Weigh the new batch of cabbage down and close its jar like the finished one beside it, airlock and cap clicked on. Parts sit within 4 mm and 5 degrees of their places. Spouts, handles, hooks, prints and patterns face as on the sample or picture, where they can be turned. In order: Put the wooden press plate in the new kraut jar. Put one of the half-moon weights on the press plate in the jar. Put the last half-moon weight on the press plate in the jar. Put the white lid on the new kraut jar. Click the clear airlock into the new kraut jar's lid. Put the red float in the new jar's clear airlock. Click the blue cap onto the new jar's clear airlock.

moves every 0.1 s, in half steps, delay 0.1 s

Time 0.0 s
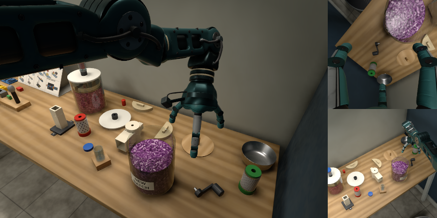C536 R522598358500600500517500599148t500416653i573542653m427542653e480520332

hold
B503500498
B512500492
B526500483
B539499475
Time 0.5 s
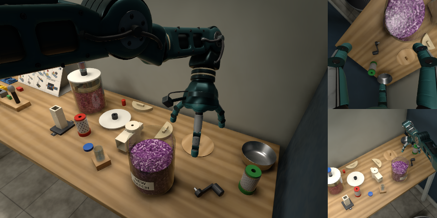C536 R524597359500600501519499598148t500416653i573542653m427542653e482520335

B550499468
R505506509 B558498463
B564498459
B567497456
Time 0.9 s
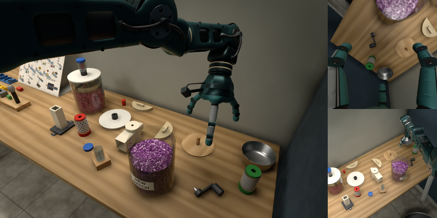C536 R540598371500600500529500596148t500416653i573542653m427542653e495520350

B568497457
B566497458
B561498463
B554498466
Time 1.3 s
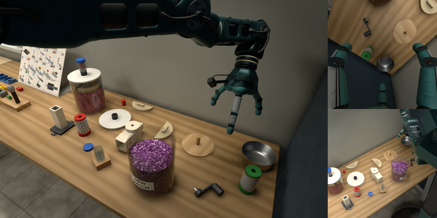C536 R560598382500600500540500592148t500416653i573542653m427542653e512520366

B545499472
B533499479
B520499488
R495496496
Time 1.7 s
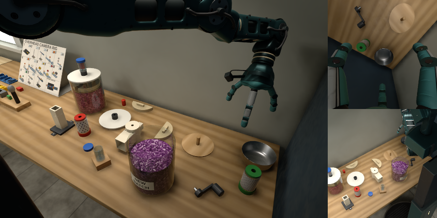C536 R571599387500600500546500589148t500416653i573542653m427542653e523520373

hold
hold
hold
hold
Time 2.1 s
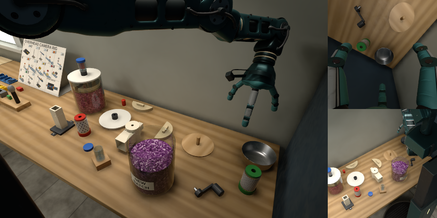C536 R570598386500600500546500589148t500416653i573542653m427542653e522520374

hold
hold
hold
hold
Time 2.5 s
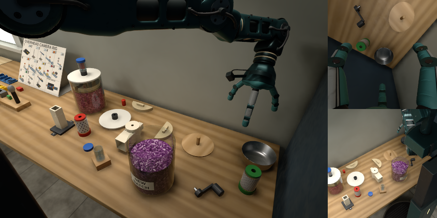C536 R571598387500600500546500589148t500416653i573542653m427542653e523520374

R498516508500486500500t500504500i497498500m503498500 B500500500
R500536520502470501500t500509500i492495500m508495500
R497552530502456501500t500512500i490494500m510494500e477570516
R493554534500450500500t500510500i491495500m509495500e468580516
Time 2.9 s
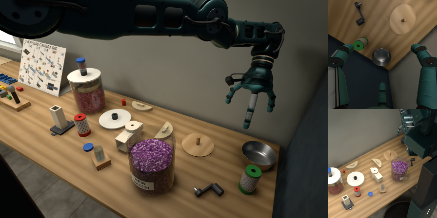C536 R570604390500600501530499596135t500424653i565538653m435538653e520529375

R481554535500448500500t500507500i491495500m509495500
R475550535500448500500t500505500i491495500m509495500
R466548535500444500500t500505500i491495500m509495500
R458548538498438499500t500506500i491495500m509495500
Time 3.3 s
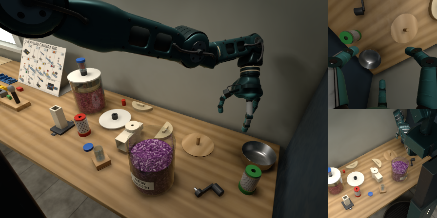C536 R564616398499600500486500599110t500434653i554531653m446531653e511548378

R447552537498432499500t500507500i490495500m510494500
R442550534501430498500t500508500i490494500m510494500
R439548531501430498500t500508500i490494500m510494500
R437546530501430498500t500508500i490494500m510494500
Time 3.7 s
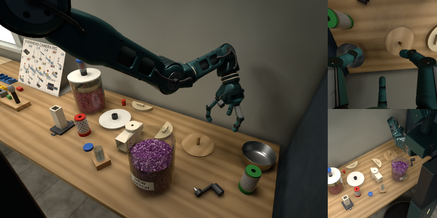C536 R553626405500600499441501581087t500443653i542524653m458524653e495568376

R440548529503430499500t500508500i490494500m510494500
R441552527502430501500t500508500i489494500m511494500
R449560523500432500500t500510500i489494500m511494500
R457568520500434500500t500512500i489494500m511494500
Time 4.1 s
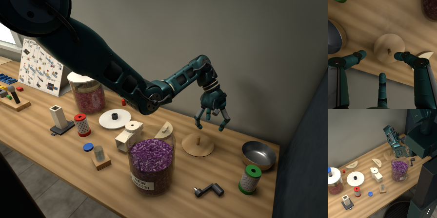C536 R541637410500600499410501543060t500454653i530517653m470517653e481580371

R470566512502444501500t500512500i489494500m511494500
R483556508502458501500t500513500i495497500m505497500
R494538504503476499500t500513499i495497499m505497499
Ri498499499m502499499
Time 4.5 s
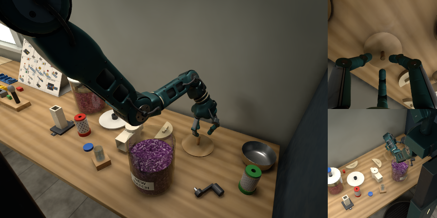C536 R538647412500600499402500519040t500468653i523513653m477513653e476584367

Rt500509497i485492494m514492494
R502498501500500500500t500501500i499499500m501499500
R501500498t500503500i496498499m504498499
Rt500516494i484491491m516491491
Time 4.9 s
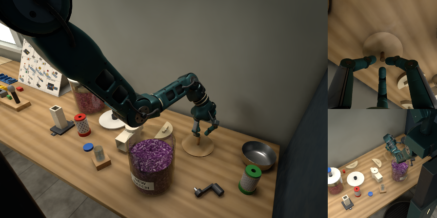C536 R538647411500600500402500518026t500475652i516509651m484509651e476584367

R497508501t500502501i504502502m496502502
R495520506i507504503m493504503
R492534507500498500500t500496504i506503506m494503506
R496546505t500506501
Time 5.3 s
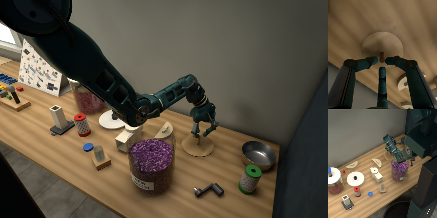C536 R537652412500600500401500517025t500478653i517510653m483510653e476584367

R497550501t500505500i496498500
R499542502t500505500i495497500m505497500
R500526500t500502499i497498498m503498498
Rt500507497i491495495m509495495
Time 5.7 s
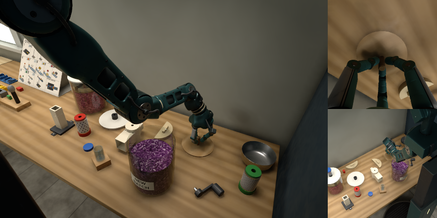C536 R537659413500600500401500517014t500484652i513507653m487508653e477582369

R500502500t500511494i486492491m514492491
Rt500512494i484491491m515491491
Rt500512494
Rm515491491
Rt500512494i485491491
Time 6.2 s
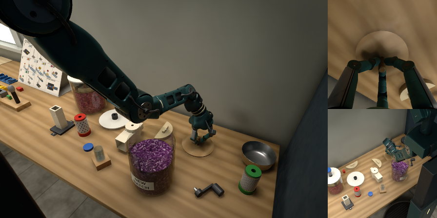C536 R537660413500600500401500517011t500485651i511506651m489507651e477582369

hold
Rt500513494i484491490m516491491
R500490500i483490490
R498470499m517490490
R499444497500498500500
R496420494500494500500
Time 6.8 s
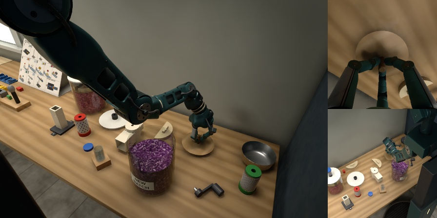C536 R537654413500600500401500517011t500486652i511506652m489506652e476584367

R493406486500492500500
R488400479500490500500
R481400469499490502500
R479402461499488502500
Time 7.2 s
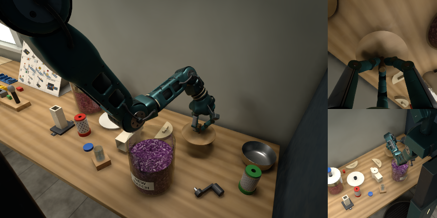C536 R534632407500600500400500509011t500486652i511506652m489506652e472587363

R477406456500488500500
R473408454500486500500
R470410451499486502500
R469414448499486502500
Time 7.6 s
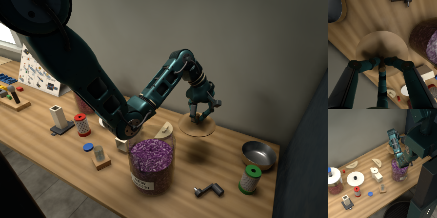C536 R528613398500600500400500500011t500486652i511506652m489506652e470589358

R461426442499486502500
R449444434499484502500t500514493i483490489m516490490
R447468435499486502500
R453486445498490499500
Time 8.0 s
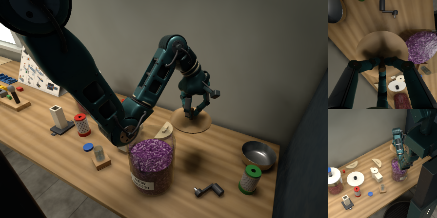C536 R518603385500600501401500489010t500486652i511506652m489506652e466592353

R468498465498494499500
R485502484
hold
R502500501499500502500
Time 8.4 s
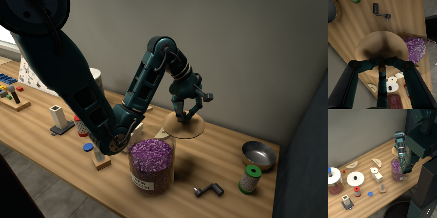C536 R515603382501600500401501487010t500486652i511506652m489506652e463593349

hold
hold
B496500504
B484500517
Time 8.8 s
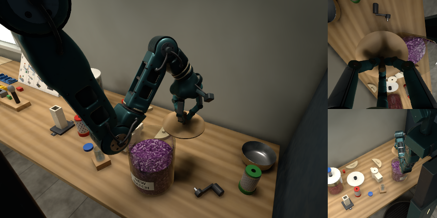C536 R515603382500600500401500487010t500486652i511506652m489506652e463593349

B467499534
R495496496 B453498549
R492494489 B446497556
B446497555
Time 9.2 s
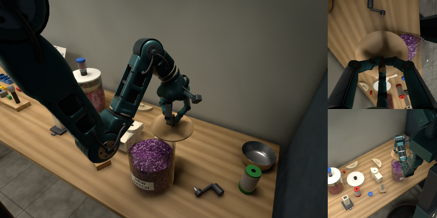C536 R497603374500600500404500473010t500486652i511506652m489506652e452593337

B454498547
B468499532
hold
hold
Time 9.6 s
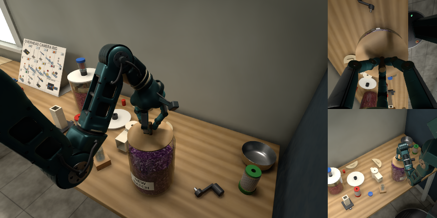C536 R487603368500600500406500465010t500486652i511506652m489506652e444593325

hold
hold
R500498496
hold
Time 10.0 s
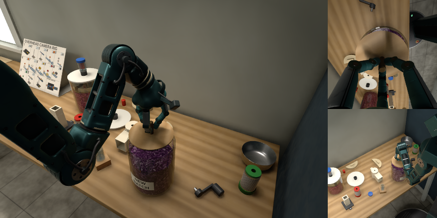C536 R488604370500600499406500466010t500486652i511506652m489506652e444593326

R500498496
hold
hold
hold
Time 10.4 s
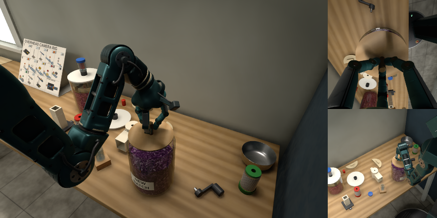C536 R488603369500600500406500466010t500486652i511506652m489506652e444593326

hold
R500504496
R500508496
R499514497t500514492i484489489m515491490
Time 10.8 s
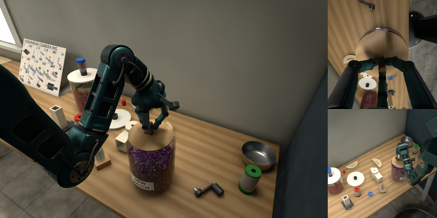C536 R488604369500600500406500466010t500486652i511506652m489506652e444593325

R499516502i484489489
R499512502i484489489
R500504500i484489489
Ri484489489m515491491
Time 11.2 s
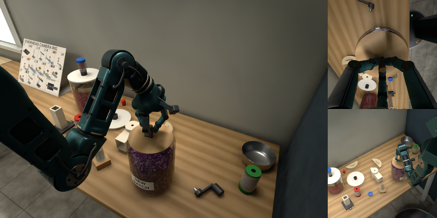C536 R488607369500600500406500466010t500486651i511506652m489506651e443594324

Ri484489489m515491491
R500502500i484489490m515491491
R500520500i484489490m515490491
R498540499i484489490
R498558499i484489489
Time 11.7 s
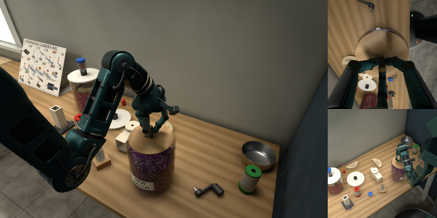C536 R488609369500600500406500466010t500486651i511506652m489507652e441594321

R498562499500500500500i484489489
R500560500i484489489
R500552500i484489489
R500540500i484489489
